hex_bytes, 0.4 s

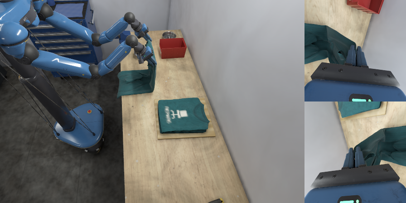R 34 787 887, 61 79 8, -78 62 -10, 9. L 1 787 1144, 61 79 8, 78 -62 10, 7. Base. Camera 1991, 2 81 58, 100 -3 0

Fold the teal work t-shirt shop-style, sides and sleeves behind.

7FB80A7DE800800800E817FB7F17DD800800800EEA800800800
